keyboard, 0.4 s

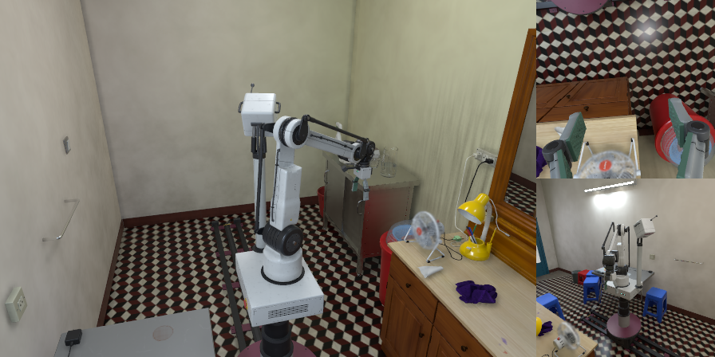R 447 830 1711, -1 100 0, -30 -1 95, 96. Base. Camera 1923, -1 40 92, 100 1 0

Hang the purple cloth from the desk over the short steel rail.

> d63 f36 s61 q1 x7
